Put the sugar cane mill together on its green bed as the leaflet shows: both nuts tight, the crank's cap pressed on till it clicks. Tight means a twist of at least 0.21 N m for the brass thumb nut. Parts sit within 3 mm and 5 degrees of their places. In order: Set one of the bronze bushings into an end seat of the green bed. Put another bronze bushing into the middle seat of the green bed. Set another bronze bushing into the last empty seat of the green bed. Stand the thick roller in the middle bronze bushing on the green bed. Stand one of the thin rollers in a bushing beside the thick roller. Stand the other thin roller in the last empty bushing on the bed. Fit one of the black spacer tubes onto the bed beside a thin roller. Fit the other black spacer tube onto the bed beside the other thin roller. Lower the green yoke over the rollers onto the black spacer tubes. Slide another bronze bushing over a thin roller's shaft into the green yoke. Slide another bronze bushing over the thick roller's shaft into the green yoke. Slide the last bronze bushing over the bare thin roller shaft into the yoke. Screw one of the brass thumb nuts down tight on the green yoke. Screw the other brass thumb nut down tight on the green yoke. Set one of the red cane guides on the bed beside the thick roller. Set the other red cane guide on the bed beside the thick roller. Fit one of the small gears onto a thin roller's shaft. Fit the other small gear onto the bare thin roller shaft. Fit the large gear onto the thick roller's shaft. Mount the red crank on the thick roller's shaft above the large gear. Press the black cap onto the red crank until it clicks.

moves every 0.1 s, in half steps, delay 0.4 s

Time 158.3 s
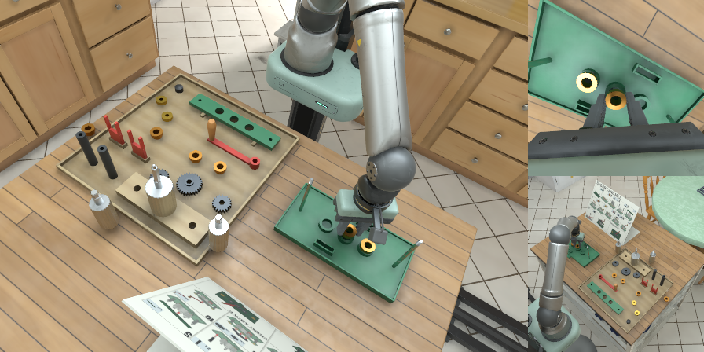C554 R564670339500600500400500500030e546559411

R500506498
R500510500
R498510500
R500508500
R500508500
R500510500
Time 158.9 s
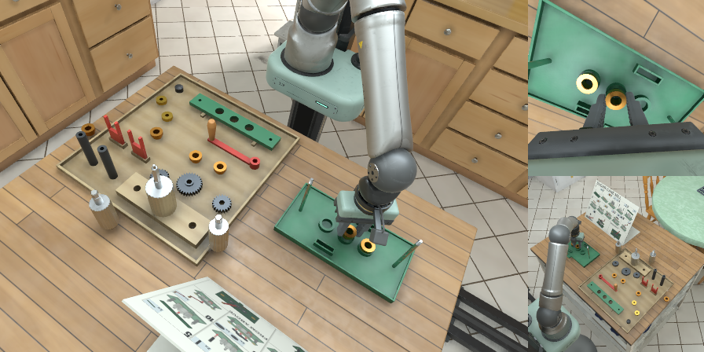C554 R564671339499600500400499500030e547560411

R500508500
hold
hold
R500502500502500500510
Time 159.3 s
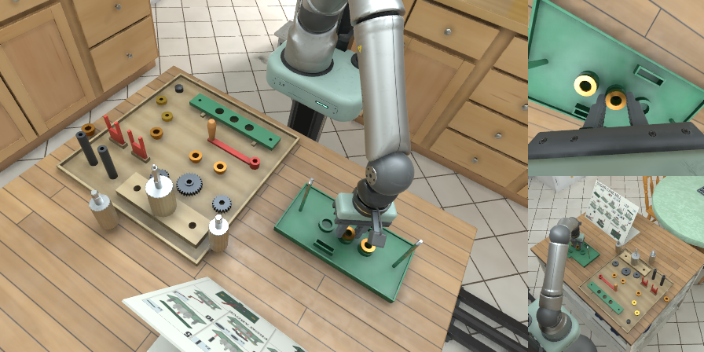C554 R564673339499600500400499500030e547561410

R500502500502500500509
hold
hold
hold
hold
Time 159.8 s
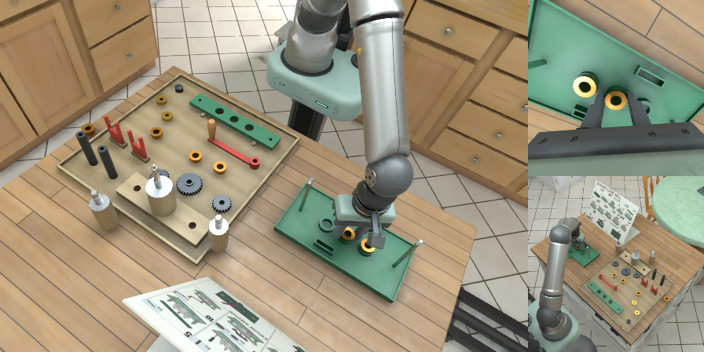C554 R564674339499600501400499500040e547561409

R491472504498498500500
R480442510
R467420520500498500500
R458414524
R454410525500496500500
R452410527
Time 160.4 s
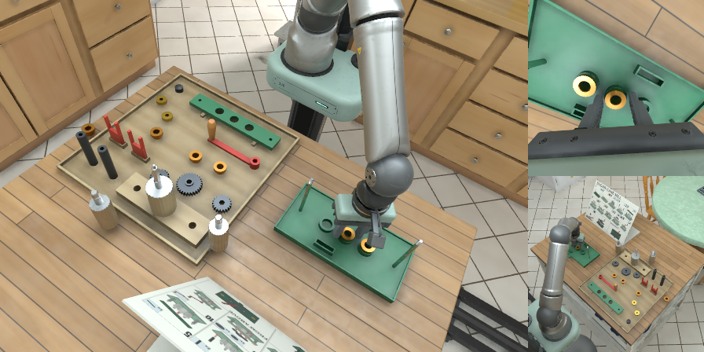C554 R564672339499600501400499499039e547560411

R445416530502496500500
R438428534502496498500
R426456542500496498500
R415484548500494500500
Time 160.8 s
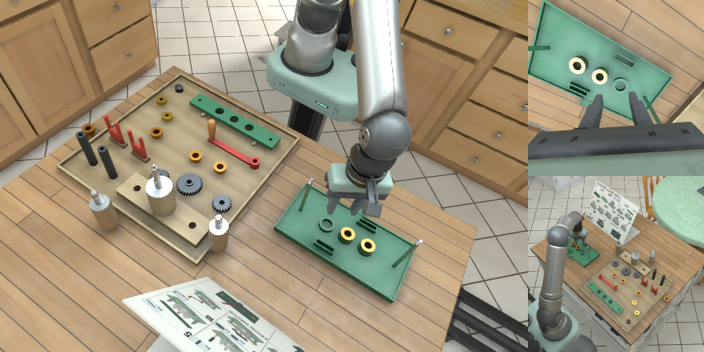C554 R555653344499600500400499497039e542550422

R408500551502492500500
R408508551502494500500
R413524548500494500500
R419544547
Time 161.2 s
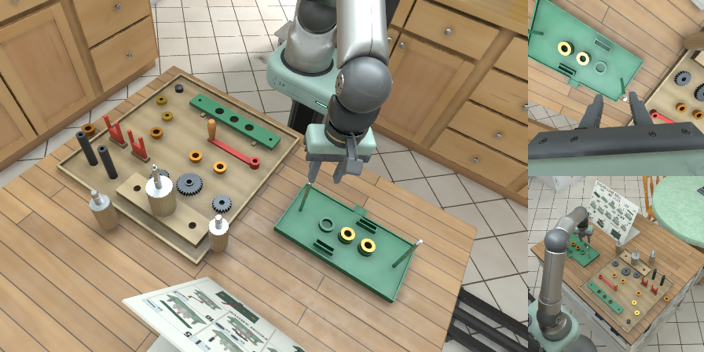C554 R541638352500600500400500494039e538541434

R422556543500496500500
R424560542500494500500
R426560542500494500500
R426560542500496502500
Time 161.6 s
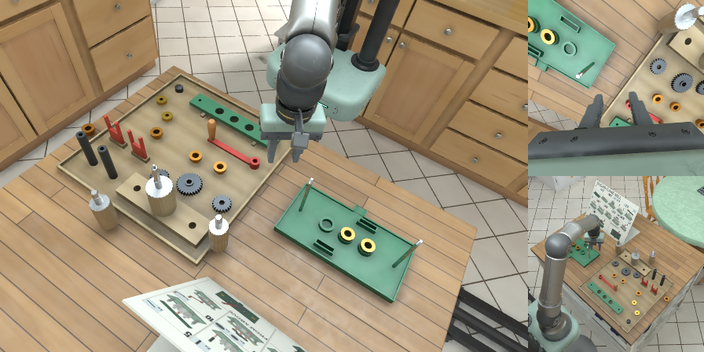C554 R524639362500600500401500490039e533538442

R431558539500496502500
R440556535500496500500
R458550524500496500500
R477542514
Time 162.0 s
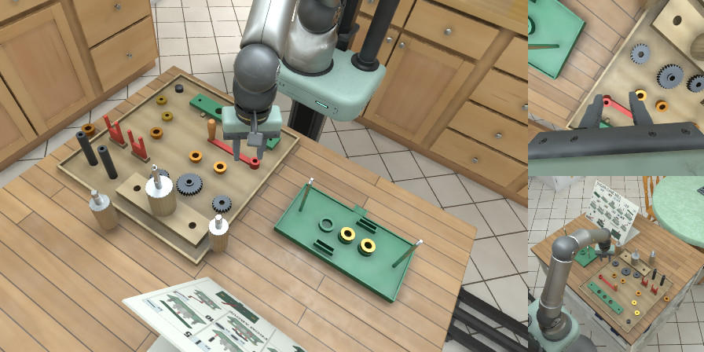C554 R504653373500600500401501485039e525540442

R491524504
hold
hold
hold
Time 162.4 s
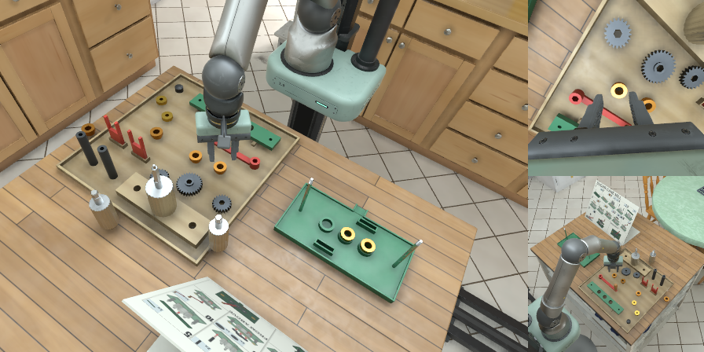C554 R492665380500600500402500482039e517544440

R500520500500500500504
R500538502
R500538502
R502524500
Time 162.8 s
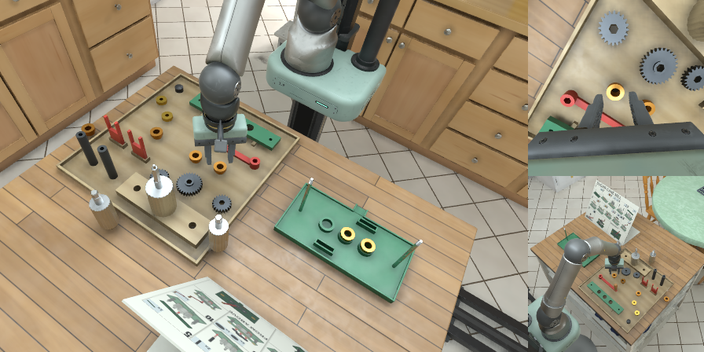C554 R490668381500600500402500482039e516545439

R502512500
hold
hold
R500500500500502500460
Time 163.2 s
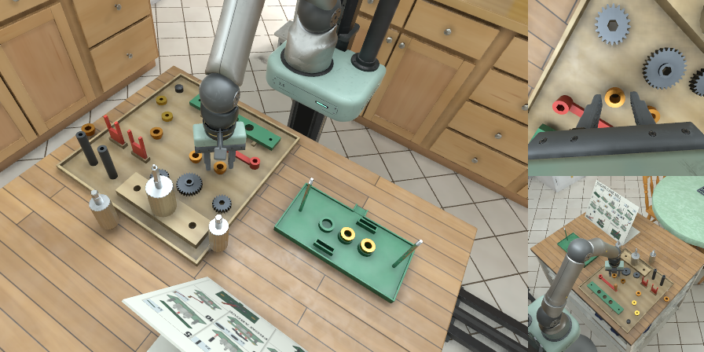C554 R490675381500600500402500482043e514548436

R500500500500502500460
R500500500500500500470
hold
hold
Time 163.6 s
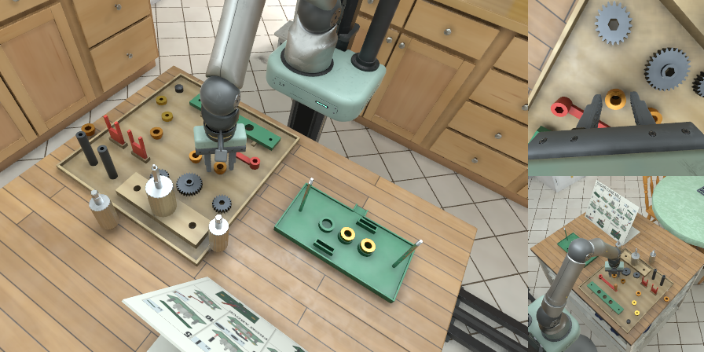C554 R490676381500600500402500482038e514548435

hold
R507470495
R518440489
R539424479
R555422468
R564420464
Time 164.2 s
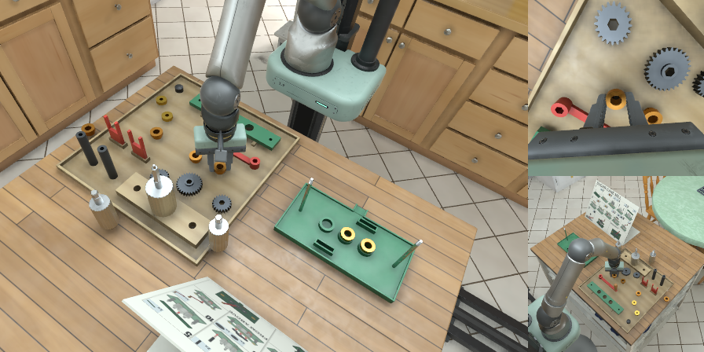C554 R491676381500600500402500482030e514548435

R564418464
R564420464
R565424462
R574440458
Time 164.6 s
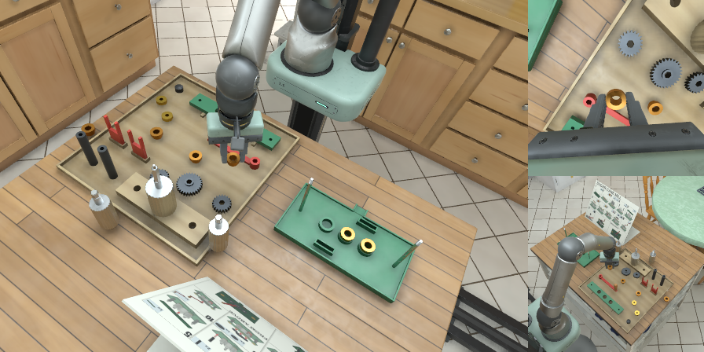C554 R500658375500600500402500482030e521542440

R583460453
R590482449
R594496448
R597500446
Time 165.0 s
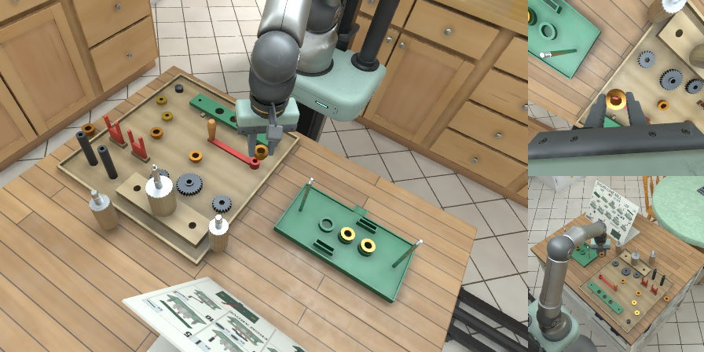C554 R515641367500600500402500482030e530538444

R594502448
R588514450
R579534455
R548566473
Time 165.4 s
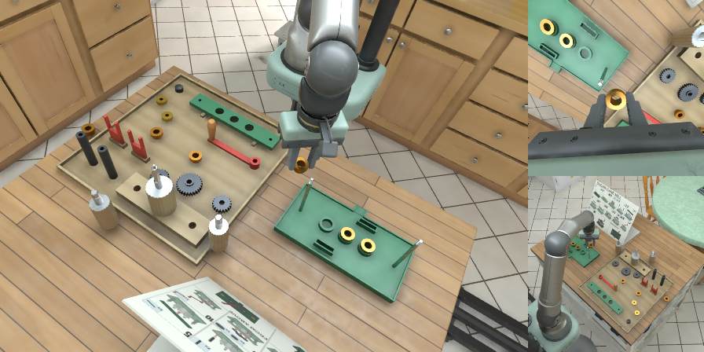C554 R532638357500600500402500482030e535539439

R516594491
R500602500
R498594500
R500574502
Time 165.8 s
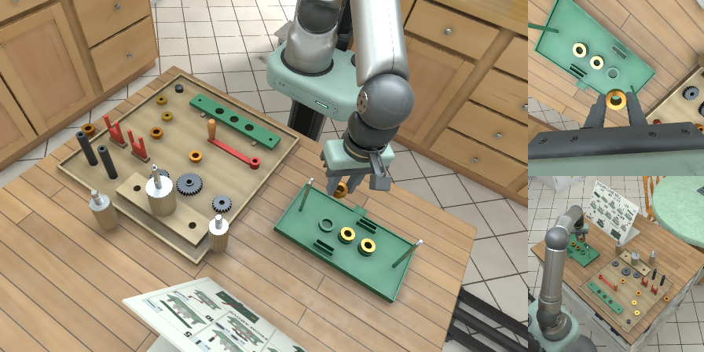C554 R552641346500600501402500482030e541545428

R500554502
R500528502
R500508500
hold
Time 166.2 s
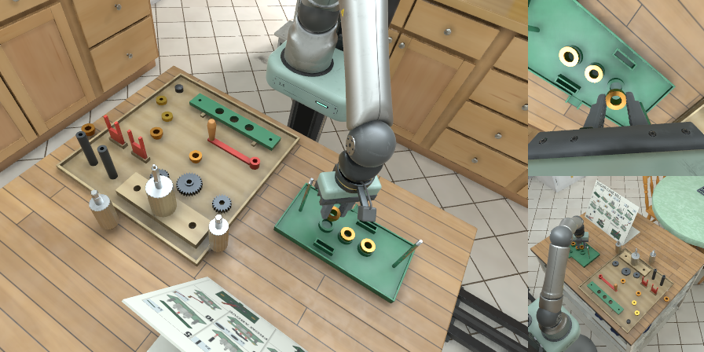C554 R554664345500600500402500482030e541552419

hold
hold
R500502500
R500504498
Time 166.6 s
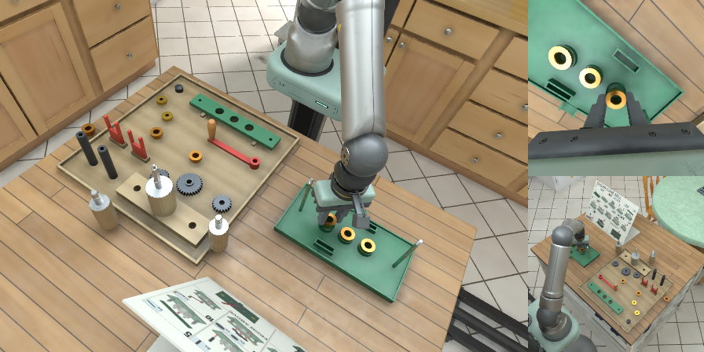C554 R554670345500600500402500482030e541555416

R500506498
R500508500
R500510500
R500512498
R500510498
R500508498
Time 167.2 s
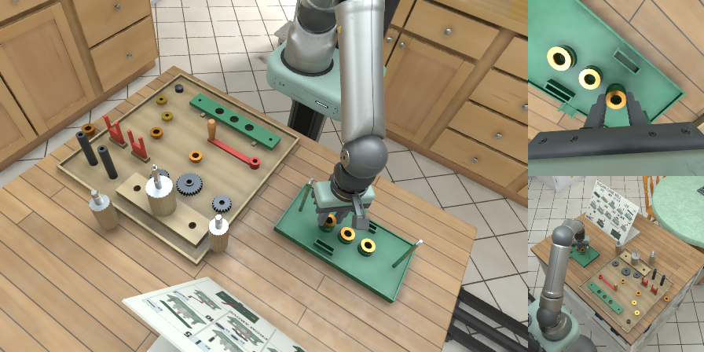C554 R554670345500600500402500482030e541556415

R500506498
hold
hold
hold
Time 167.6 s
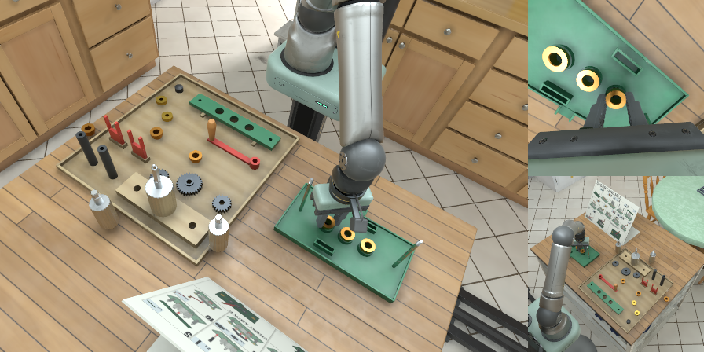C554 R554673345500600500402500482030e541557414

R500506498
hold
R500506500
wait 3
R500506502
R502506500
hold
R500508498
hold
R500506500
R498506500
hold
hold
R498506502
R499506504
hold
R502506502
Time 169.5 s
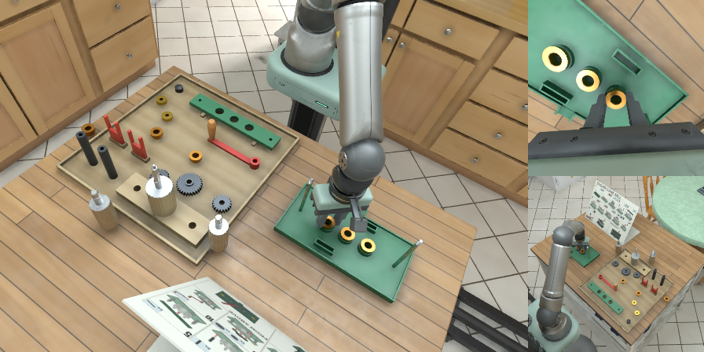C554 R554673345500600500402500482030e541557414

R502508502
R504508503
R504506501
R504506499
R504508499
R505506497
R503506495
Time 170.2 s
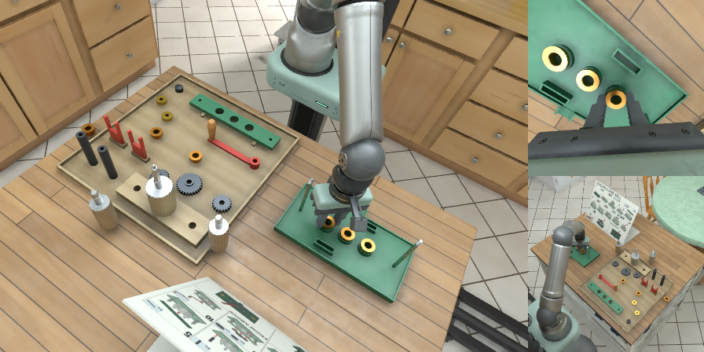C554 R554673345500600500402500482030e541557414

R501506494
hold
R500506492
R498506491
R495506493
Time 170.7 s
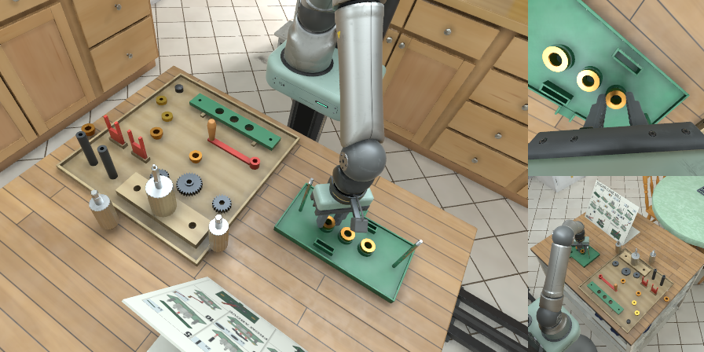C554 R554673345500600501402500482030e541557414

R495506495
R496506499
R498506502500498502500
R499506504
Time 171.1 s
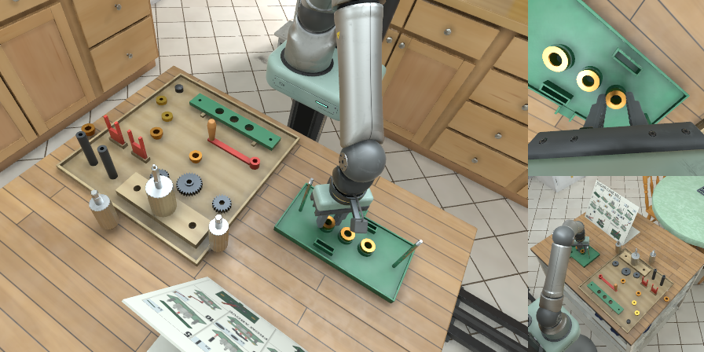C554 R554673345500600501402500482030e541557414

R499506506500498500500
hold
hold
R501508504502502500500
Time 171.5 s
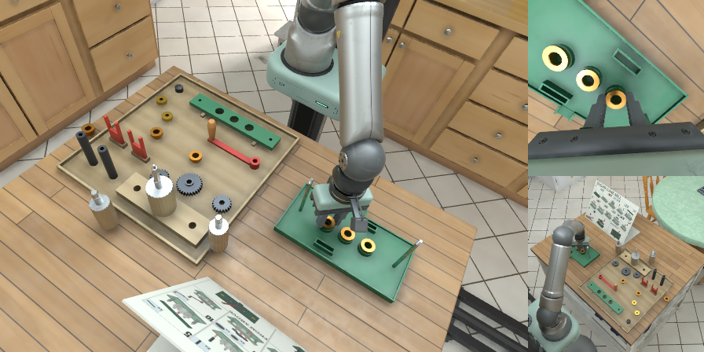C554 R554673345500600500402500481030e541557414

R499508506
R496506507
R498508508
R500508510
R500508512
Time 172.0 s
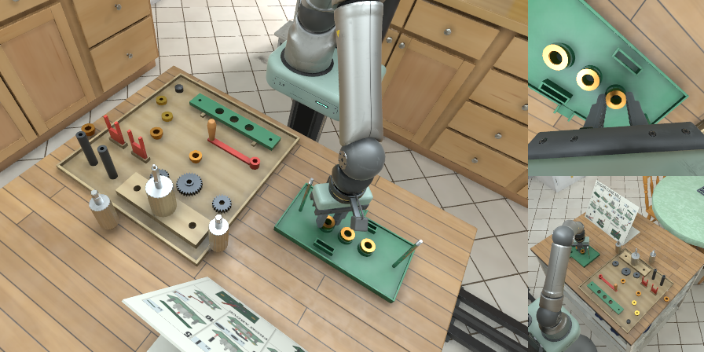C554 R554673346500600500402500481030e541556414

R499508514
R499508516
R500508510502500500500
R501510506502500500500
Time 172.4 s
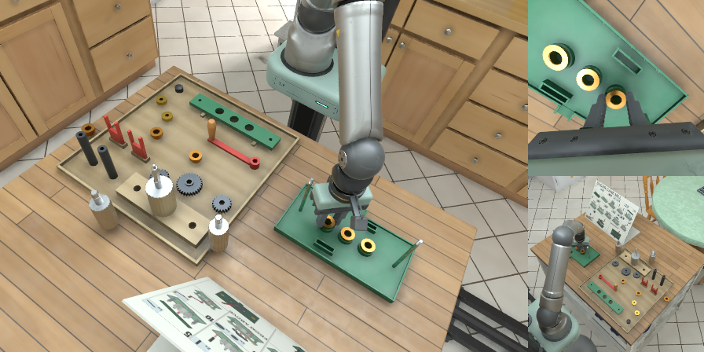C554 R554673346500600499402500481030e541556415

R501510504500500500500
R500508500
R500506500500500500500
R500502498
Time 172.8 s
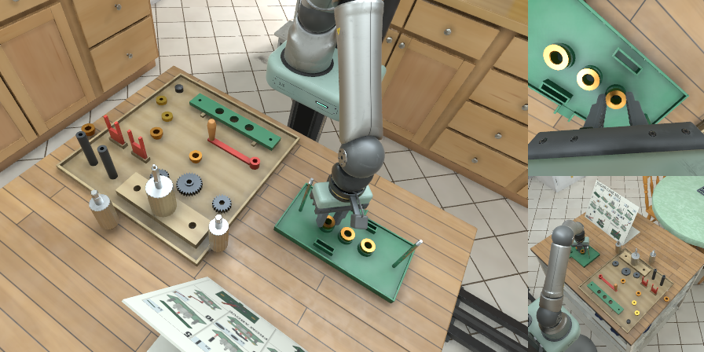C554 R554673346500600498402499481030e541556415

R500502500
R500504502
R500506502
hold
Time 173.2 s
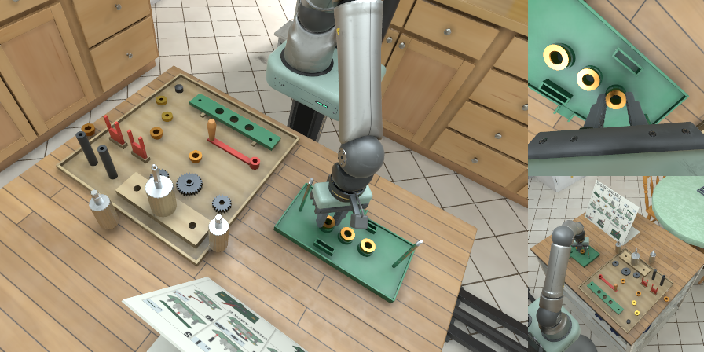C554 R554673346500600497402500481030e541556415

R500508502
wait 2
R506506499
R509506498
R507506495
R509506494
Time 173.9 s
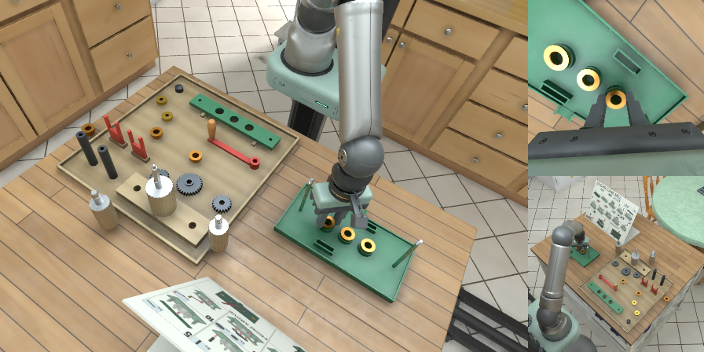C554 R554673345500600497402500481030e541556415

R510506492
R510506490
R507506493
R503506496498498500500
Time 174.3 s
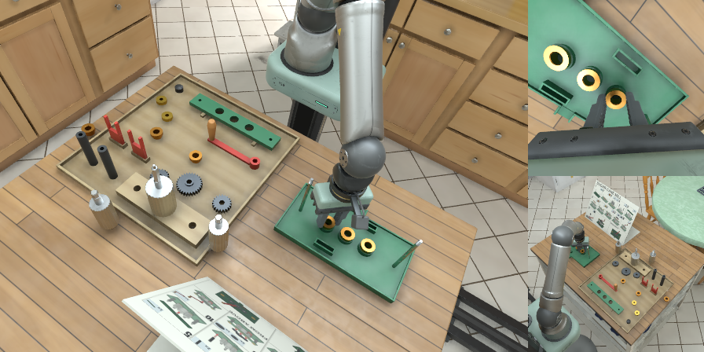C554 R554673345499600498402499481030e541556415

R502506498
R502506500500500500500
R500504502
R499502504
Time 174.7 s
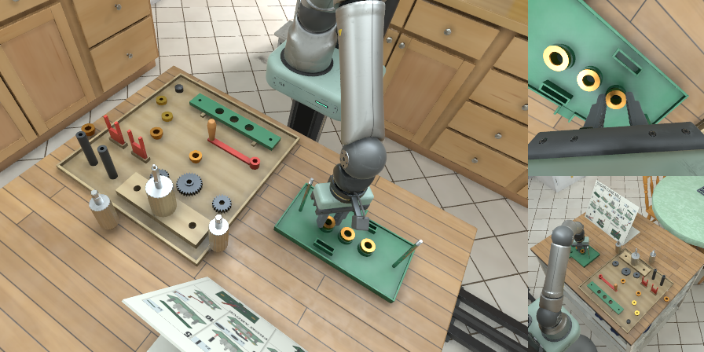C554 R554673345499600498402499481030e542556414

R499500504
R497500504
R498502502
R498506502
R498508502502502502500
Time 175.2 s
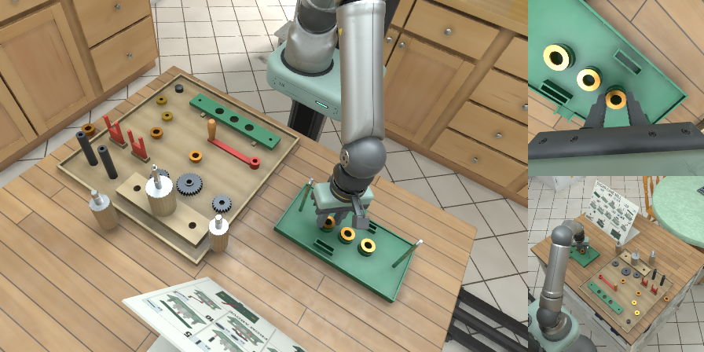C554 R554673346499600498402499481030e542556415

hold
R496506501
R496506499
R494506499
R492506498
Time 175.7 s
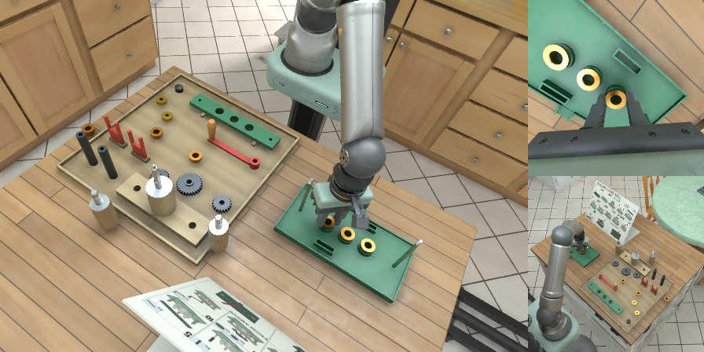C554 R554673346499600498402498481030e542556415

R492506498
R490506498
R488506500
R486506499
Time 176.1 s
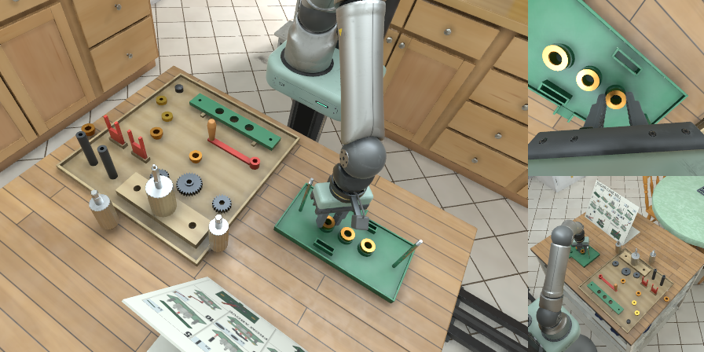C554 R554673345499600498402498481030e542556415

R484506501
hold
R485502501
R489500502
R494498501
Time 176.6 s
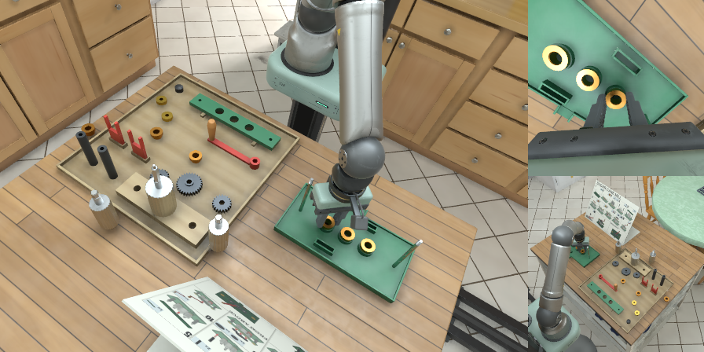C554 R554673345500600498402499481030e541556415

R498502502
R498504502
R498508502
hold
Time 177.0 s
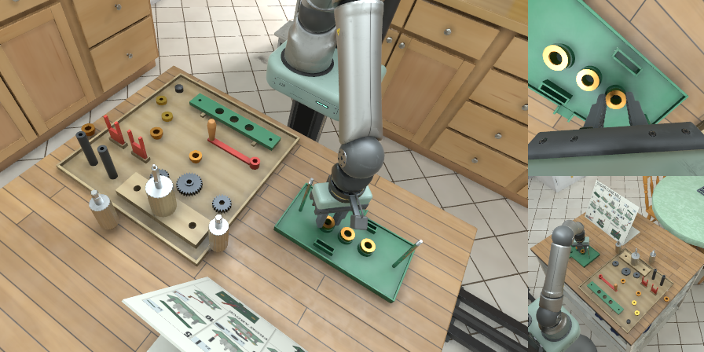C554 R554673345500600498402500481030e541556415

hold
R500506502
hold
R500506500500500500500
R500506502
R499506504
hold
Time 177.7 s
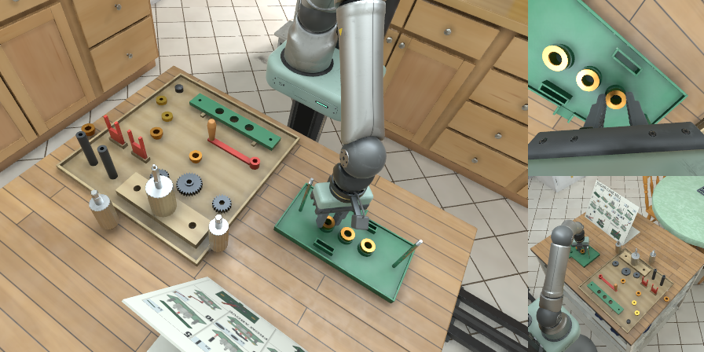C554 R554673345499600498402498481030e542556415

R499506506
R498508508
hold
R498506510
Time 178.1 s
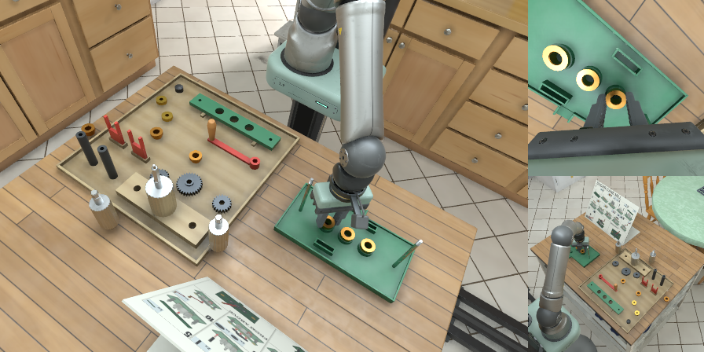C554 R554673346499600497402498481030e542556415

R499508514
hold
hold
R500506512506500501500
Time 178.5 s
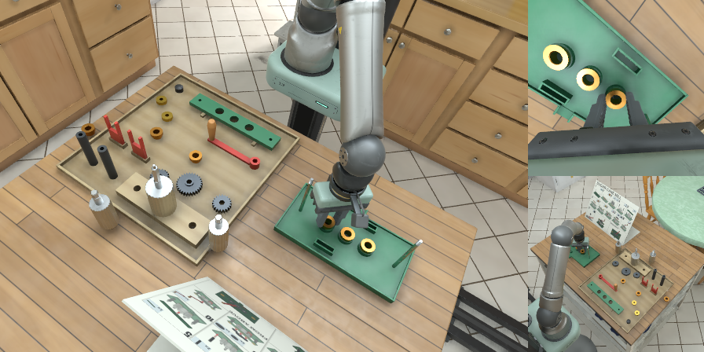C554 R554673346499600497402498481030e542555415

R500502508
R501500504
R500502500504498501500
R500506500
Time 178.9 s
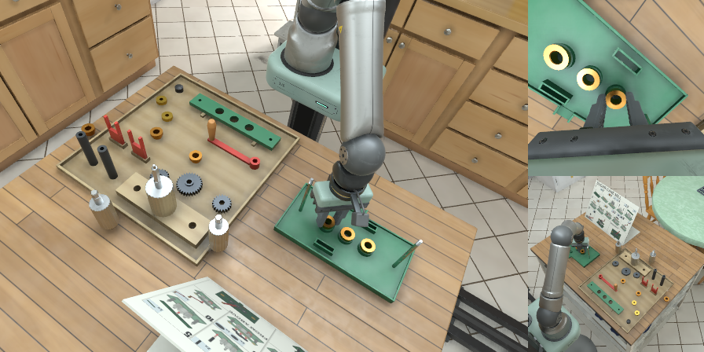C554 R554673346499600496402498481030e542555416

R498508500
hold
hold
R498506500
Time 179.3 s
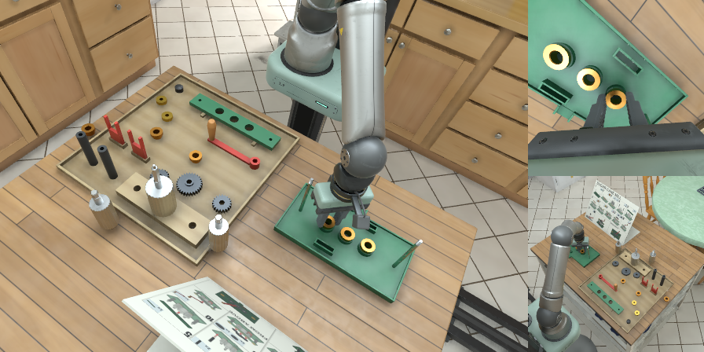C554 R554673346498600498402498480030e542556415

R500506500
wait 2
R502506502
R504506501
hold
R506506501
R508506500
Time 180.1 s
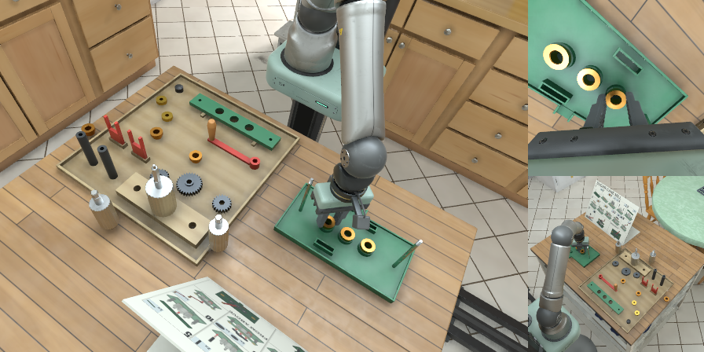C554 R554673346499600498402498480030e542556415

hold
R510506500
R513506496
R515506497
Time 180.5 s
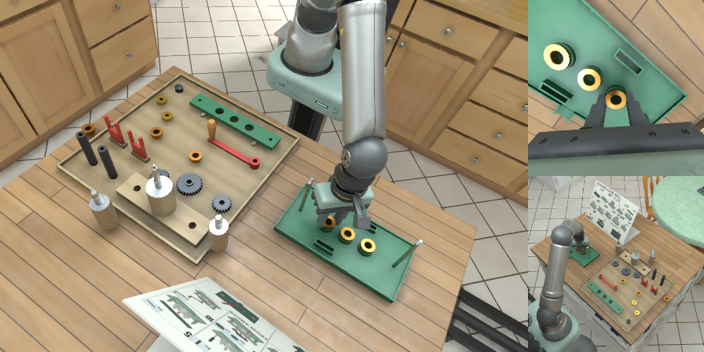C554 R554673346498600498402498480030e542556415

R517506495
R513504495
R511500498
R506498499499498496500
